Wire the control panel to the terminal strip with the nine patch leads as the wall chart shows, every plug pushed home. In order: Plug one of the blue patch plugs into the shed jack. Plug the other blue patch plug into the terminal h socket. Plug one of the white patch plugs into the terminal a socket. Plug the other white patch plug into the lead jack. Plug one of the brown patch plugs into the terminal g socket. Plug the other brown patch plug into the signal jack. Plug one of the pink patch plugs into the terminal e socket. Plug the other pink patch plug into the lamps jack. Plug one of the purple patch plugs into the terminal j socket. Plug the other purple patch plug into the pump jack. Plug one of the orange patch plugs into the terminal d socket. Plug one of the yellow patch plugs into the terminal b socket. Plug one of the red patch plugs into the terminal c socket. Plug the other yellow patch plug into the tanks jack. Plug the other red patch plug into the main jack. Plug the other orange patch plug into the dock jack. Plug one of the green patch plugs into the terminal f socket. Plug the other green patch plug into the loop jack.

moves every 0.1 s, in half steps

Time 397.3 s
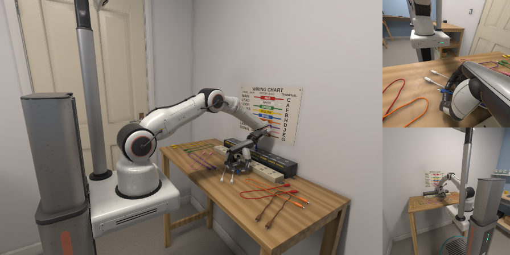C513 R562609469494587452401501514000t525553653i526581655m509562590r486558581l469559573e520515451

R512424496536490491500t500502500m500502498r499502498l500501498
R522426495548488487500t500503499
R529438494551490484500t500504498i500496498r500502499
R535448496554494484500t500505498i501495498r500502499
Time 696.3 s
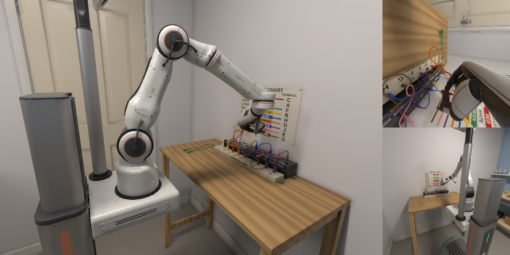C513 R589559490566559547437509577000t524553654i526579656m509564589r486561579l469559572e482466415

R556518582522532490500
R558558563515528498500
R554588546510526503500
R546592532504520505500
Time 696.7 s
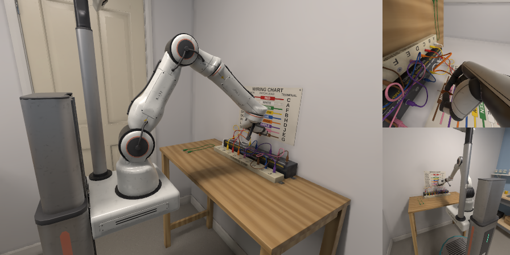C513 R602569505576553537456501590000t524553654i526579656m509564589r486561579l469559572e491471423

R540578526501510503500
R531558519500504500500
R517546510
R506532501
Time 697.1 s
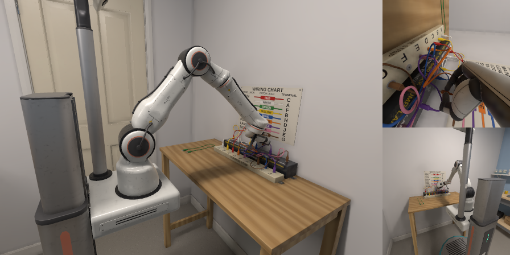C513 R609583509577555533460501592000t524553654i526579656m509564589r486561579l469559572e501479428

hold
Rt501506498i501494498
Rt501504499i501496499
Rm500500501r500500501l500500501
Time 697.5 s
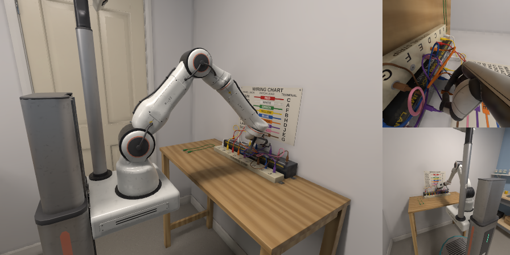C513 R609585509577554533460501592000t524552655i526579657m509564589r486561579l469559572e502480429

R499504502i501496498m500499502
R501510503502500501500r500499501
R502516504
R502514501m500500501l501499501
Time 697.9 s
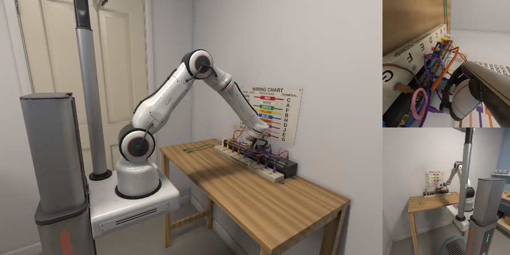C513 R610587510577555533460500592000t524552655i526579657m509563591r486560581l468559573e504481429

R498512499
R498510496
R499510497
R498508499
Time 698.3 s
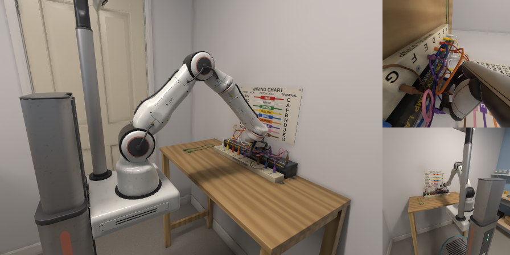C513 R610590510577555534460500592000t524552655i526579657m509563591r486560581l469558573e505482430

R498504499
Rt501506498i501495498
Rt501506497i501494497m500500499r499501499l501501499
Rt501507497i501493497m500501498
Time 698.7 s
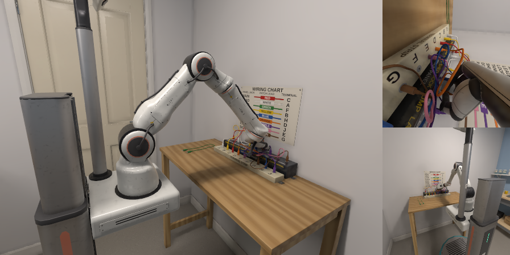C513 R610590510577554534460500592000t524552655i526579657m509563591r486561580l469559573e505483430

Rt501508496i501493496l500501499
R498502499502502501500t502512494i502489494
R498504496503502502500t502514493i502487492
R498508496505500503500
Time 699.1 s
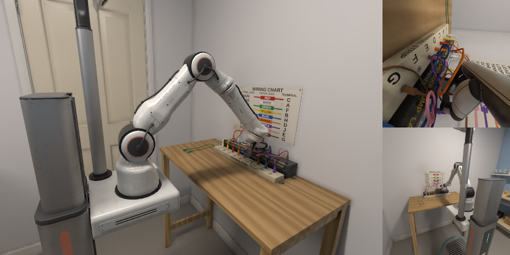C513 R610591509577555534461498592000t524553655i526579657m509564589r485561580l468560572e505483430

R498510496505500503500r500500499
R498512496
R499512497
R498512499
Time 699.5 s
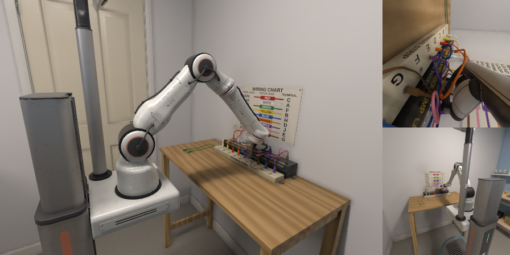C513 R610592509576555535460496592000t523553655i526579657m509564589r486561580l468560572e506484430

R495510497
hold
R497510498
R498508499
hold
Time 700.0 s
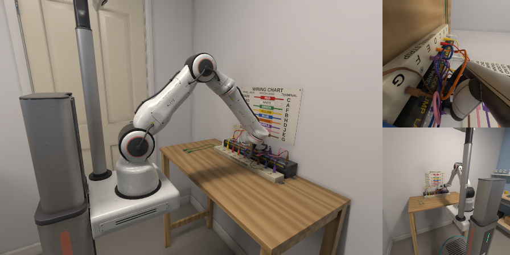C513 R610592509576555535461496592000t522553654i526579657m509564589r486561579l468560572e507484430

hold
R498506499499500495500t505520490i504481489
R499502502496500491500t505521489i504480488
Rt504516492i503485491m500500503r500499502l501499502
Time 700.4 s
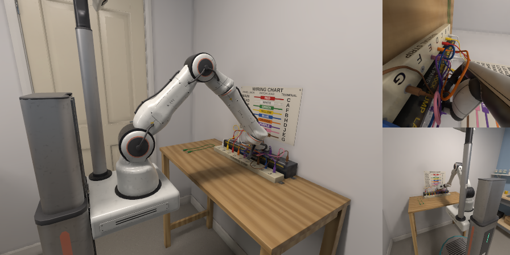C513 R610592509578552535460499592000t523553655i526579657m509564589r486561580l468559572e506484430

Rt503505497i501496496m500498511r500499506l501497507
R500502500498500499500t501497500i499504499m500499510r500497512l502496509
Rt502496500i500505499m500499506l501498509
Rt501495501i499506501m500500503r500499506
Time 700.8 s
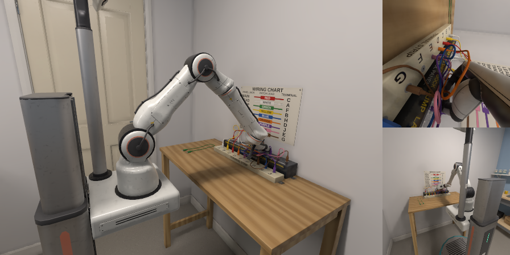C513 R610592509578552534460499592000t524551654i526581655m509562600r486557591l470555583e506483430

Rt502496501m500500503r500500503
Ri499506502m500500503l501500501
Ri499506502m500500503
R500496504i499506502m499500503
R500488504i499506502
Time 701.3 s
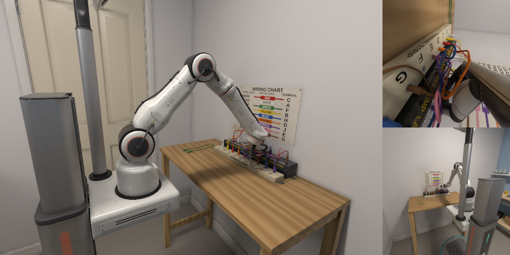C513 R610592509578552534460500592003t525548655i526583656m509562604r486558594l470556584e506483430

R503472507m500500502
R506462506
R502472504i499504502
R499486502t499501500i499501501
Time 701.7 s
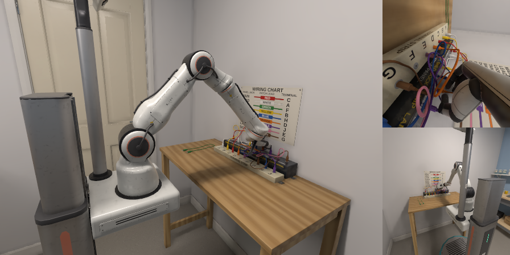C513 R611587509578552534460500592006t525547655i525587657m509562606r486558594l470556584e504482429

R500494500
Rt499503500i500497500
Rt500505499i501494499
R498498499t500504500i501493499
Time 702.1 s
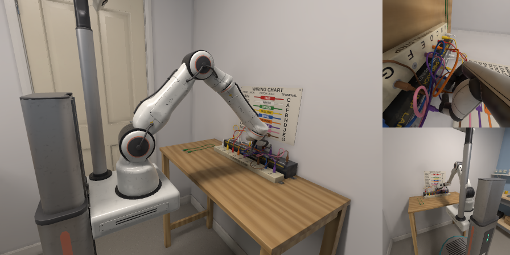C513 R611586510578552534460500592001t525550655i525584658m509562606r486558594l470556584e504481429

R498500499t500503500i501494499
Rt500502500i501495500
Rt500503500i501495500
Rt499504500i500495500
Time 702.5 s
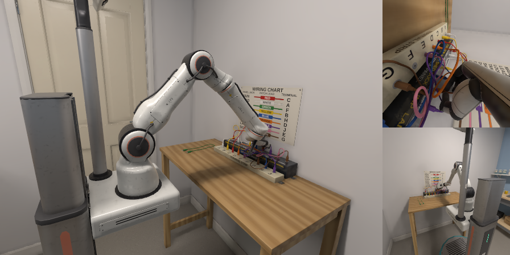C513 R611587510578552534460500592000t525553655i527578657m509562606r486558594l470556584e504481429

Rt500503498i500496498m500500499
Rt501512494i502487493m500500496r500500497l500500497
Rt503520488i504480487m500499495r500500496l501500496
Rt504523487i505479486m500500495r500500496
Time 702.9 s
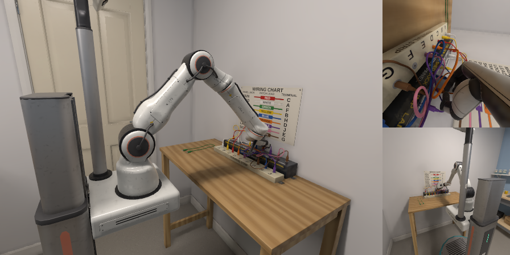C513 R611587510578552534460500592000t524555654i526575657m509562602r486557591l470556582e504481429

Rm500500495r500500496l501501496
R499502497t503521488m500500495r500500496
R499506497m500500496r500501496l501501497
R499510497m500500496r500501496l500501497
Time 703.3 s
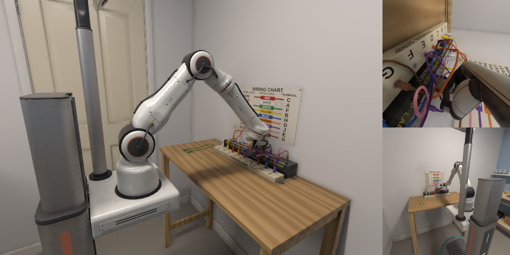C513 R611587510578552534460500592000t524556654i526575656m509562596r486558586l470557578e504482429

R496516495m500500496r500501496l500501497
R494520494m500500496r500501496l500501497
R494520494
R498522496m500502498r499502498l500501498
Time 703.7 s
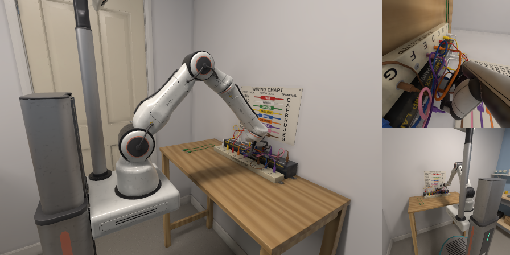C513 R611588509578552534460499592000t524556654i526575656m510562591r486559581l470558574e505482429

R501516498
R503518499
R501520498m500501499r500502498l500501499
R499520497
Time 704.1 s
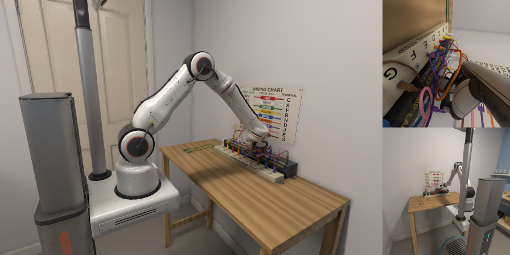C513 R611588510578551534460499592000t524556654i527575656m510564590r486561580l469559572e505483430

R498520496
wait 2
R498510499500500500500t503519490i504482489m500499501r500499501l501499501
R500502500t502511495i502491495m500497505r500496504l500500504
R500500500t500497500i499505500m499500509r500496507l501498506
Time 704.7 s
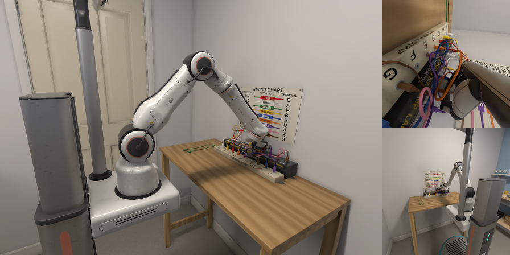C513 R611588510578552534460499592000t524556654i527575656m510563591r486560581l469559573e505482430

Rt500493501i499510501m499499509r500497512l501497507
Rt500492501i498510501l501498505
Rt501493501m500500503r500500506
Rt501494501m500500504l500500502
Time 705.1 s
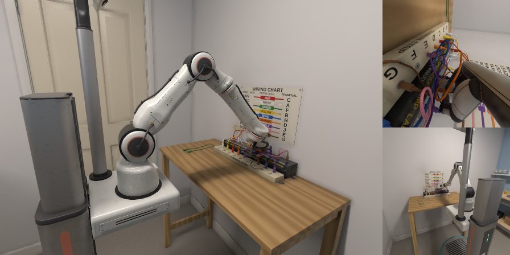C513 R611589510578552534460499592002t524549654i525584656m509562600r486557593l469557581e505483430

Ri500504501m500500505l500500502
R494496499i499503501m500500506l500500502
R490496497m500501506r500500501l501500502
R485494493
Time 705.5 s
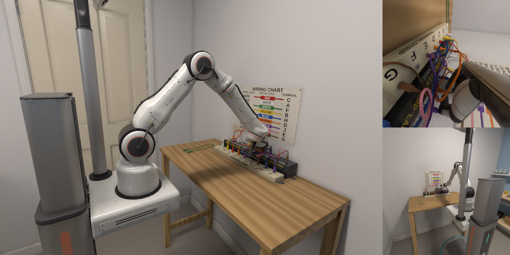C513 R610588509578552534460499592007t525546655i525586657m509562607r486557594l469557583e504482429

R481490489i499504500m500501500l501499501
R472480485t500501500m500500498l500499501
R463472487502500501500
R442468503505498508500
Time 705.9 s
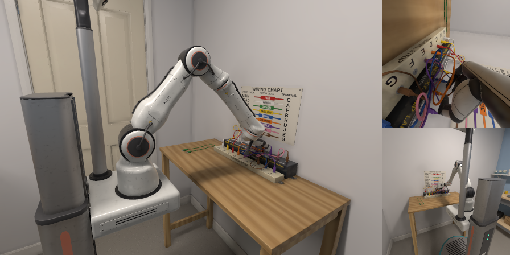C513 R604584507578551535460499592009t525546655i525590657m509562606r486557594l470556584e499478427

R425468520508494519500i500498500
R410466537510492530500
R402470546514490539500i500498500
R400474554514488546500
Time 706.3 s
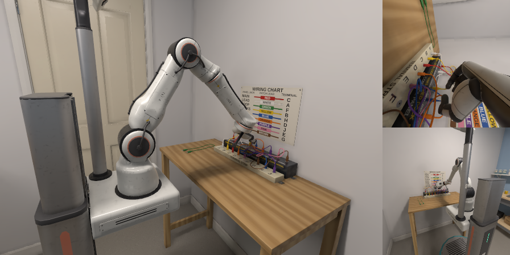C513 R585578515565562543457483589008t525546655i525588657m509562606r486557594l469556584e491472426

R405480553513488552500
R411486551508488556500
R416492547503488558500
R418500547497486556500
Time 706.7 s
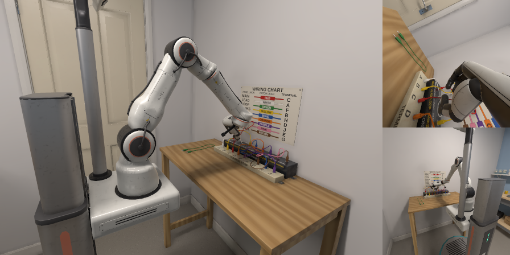C513 R564577526533580550462462585007t525546655i525588657m509562606r486557594l469556584e489471429

R421506546492486556500
R423514547488488556500
R423518547483488555500
R422524544477488554500
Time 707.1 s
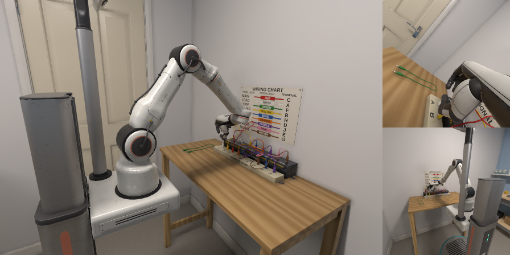C513 R546580536494590543472457586007t525546655i525588657m509562606r486557594l469556584e493476436

R421530546474486552500
R418538547469486547500
R415544549464488544500
R409550550461488537500
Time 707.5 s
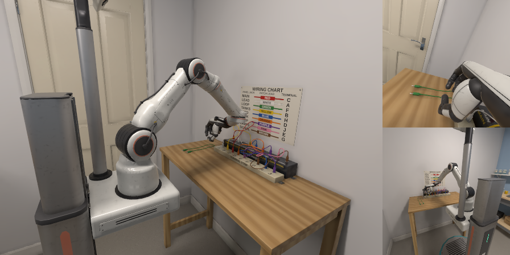C513 R526588545458589518477470593007t525546655i525588657m509562606r486557594l469556584e499487449

R406556551460486532500
R416560538467490524500
R436560522476494516500
R460552504488498509500
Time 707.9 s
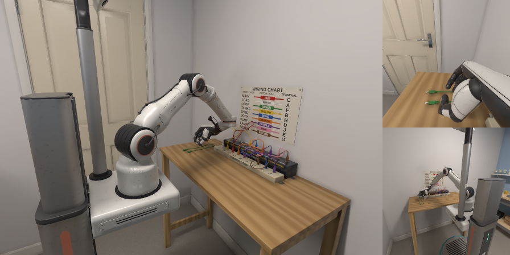C513 R508601553442581491472490596007t525546655i525588657m509562606r486557594l469556584e500501463

R478544494
R491524492
hold
hold
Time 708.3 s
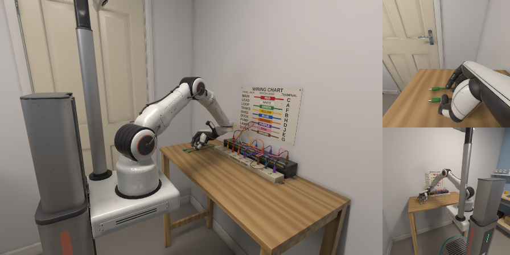C513 R505607552440580490473492596007t525546655i525588657m509562606r486557594l469556584e500503465

hold
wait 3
R500496496
hold
hold
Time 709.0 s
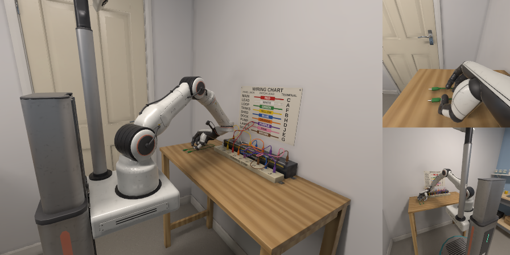C513 R505607552440580490473491596007t525546655i525588657m509562606r486557594l469556584e500503465

hold
R487504487501488498500
R471510478501478498500
R468518476501476498500
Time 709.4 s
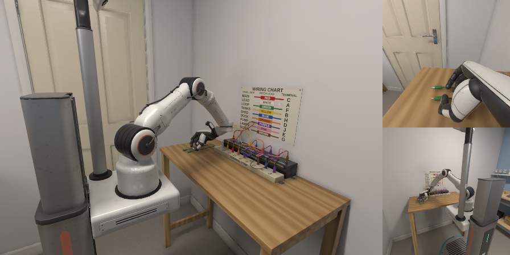C513 R502608550442580486465491593007t525546655i525588657m509562606r486557594l469556584e500503466

R473520479501480498500
R483522485500488500500
R491520492
R498516496
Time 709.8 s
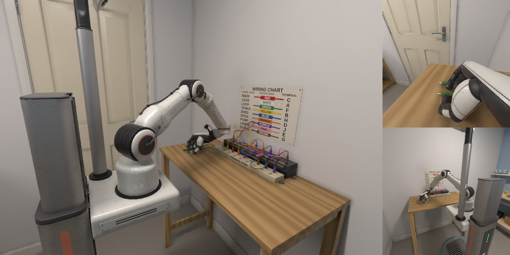C513 R498613547444581480456491589007t525546655i525588657m509562606r486557594l469556584e499506468

R499510497
Rt498500500
hold
Rt498503501i501494500
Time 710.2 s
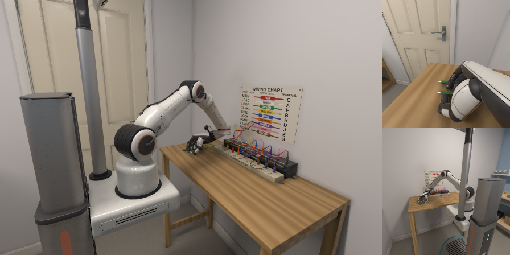C513 R499614547444581480456492590007t527547654i525588657m509562606r486557594l469556584e500507468

hold
R497504498i501494500
R497504498t497502500i500494499
Rt497502501i500494500
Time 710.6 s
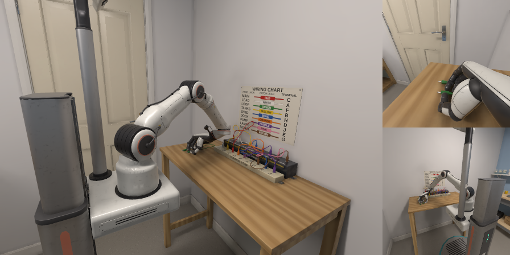C513 R499614547444581480456492590000t527550654i526581657m509562606r486557594l470556584e500507468

Rt497498501i500498500
Rt498502499i501496498m500500499r500501499l501500499
Rt498506498i501493496m500500495r500500496l501501496
Rt498509497i501491495r500500496
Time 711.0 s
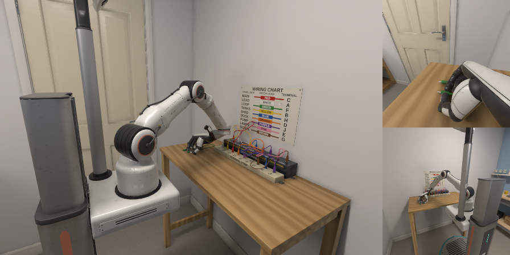C513 R499614547444581480456492590000t527550654i526578656m509562604r486557593l470556583e500507468

Rm500500495r500500496l501501496
Ri501493497m500500495r500500496l501501497
Rr500500496l500501497
Rm500500496r500501496l500500497
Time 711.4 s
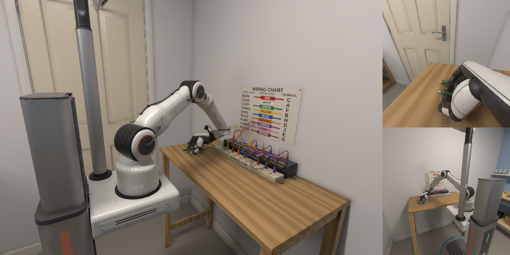C513 R499614547444581480456492590000t527550654i526577656m509562597r486557587l470557578e500507468

Rm500500496r500501496l500501497
hold
R497494498m500500496r499501496l500501497
R498476496
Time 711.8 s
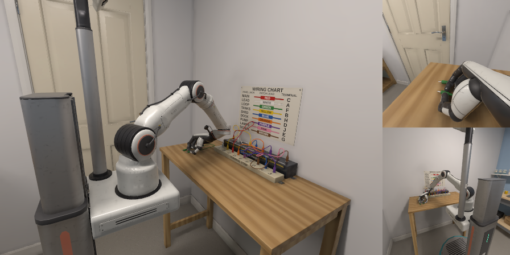C513 R499614547444581480456492590000t526550654i526577656m510562593r486558583l470558575e500507468

R502452489505502499500m500501497r499501497l500501498
R514434476515504495500t500505497i501495497m500502498r500502498
R531428453523508493500t500503498i501497498
R549434427531516491500t500504498r500502500
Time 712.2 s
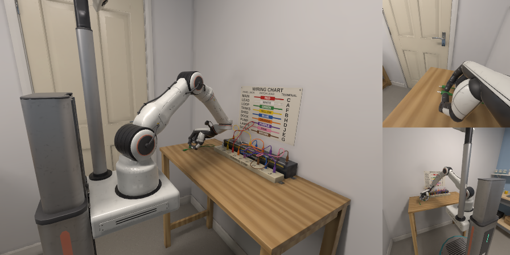C513 R502602542447584490459484590000t525550654i526577656m510564589r486560580l469560573e497495460

R558444411537522485500t500505498i500496498
R556456410537522480500t501506498i501495498r499501499
R553462415537522473500t501507497i501494497
R553468420534522467500
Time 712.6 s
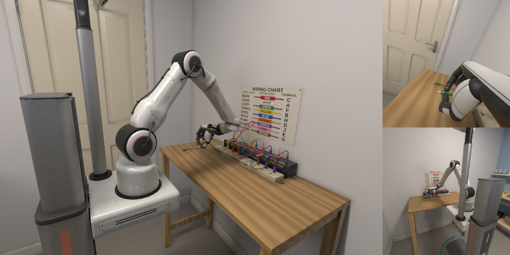C513 R514592526461589524470463588000t525550654i526577656m510564589r485561580l469560572e493478439

R553472424528520461500t501508496i501493496
R553478431523520458500
R553480436521520454500t501509496i502492496
R550482439515518451500
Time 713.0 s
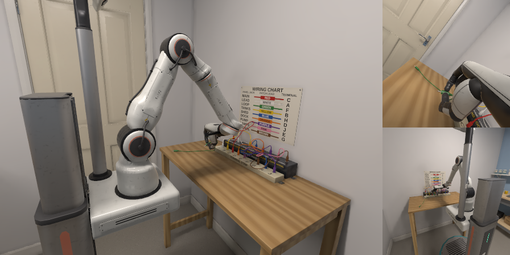C513 R528587512496589546471455584000t526551654i526577656m510564589r485561580l469560572e484468425

R554484441510516448500
R556488445503516448500
R561490446499516448500
R566492444495516446500
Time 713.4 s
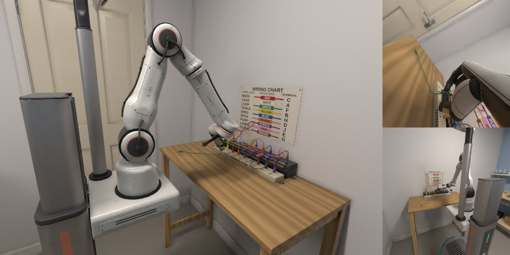C513 R542584500535580549465463586000t526551654i527577657m510564589r485561580l469560572e474464417

R571496444491514448500
R580504445486514450500
R584524457483512455500
R584550481479506462500
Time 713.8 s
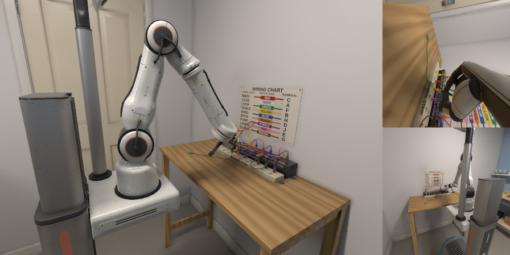C513 R560585488566564539463483591000t526551654i527577657m510564589r485561580l469560572e474463415

R585560507480500472500
R585552533486496480500
R581534544491496488500
R569516541
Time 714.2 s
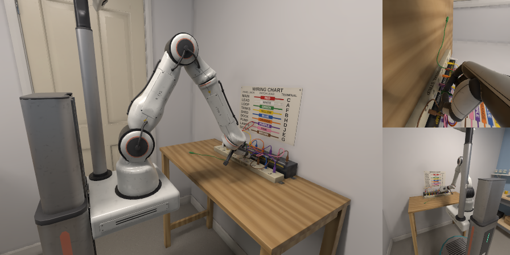C513 R579595492575557533460499592000t526551654i527577657m510564589r485561580l469560572e491471422

R555502533
R538498525
R525496517
R511498509t499506497i500494497
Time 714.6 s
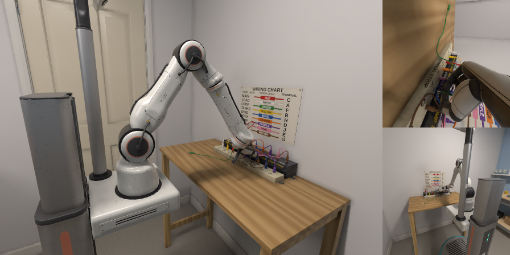C513 R589596498575557533460500592000t526551654i527577657m510564589r485561580l469560572e496475425

Rt499504498i500496498
Rm500500501r500500501
Rl501499501
R498498499m500499502
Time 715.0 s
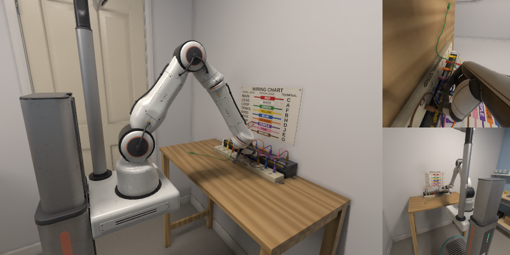C513 R589596498575557533460500592000t525550654i526577656m510564590r486560580l469559573e496475425

hold
hold
R497498501
hold
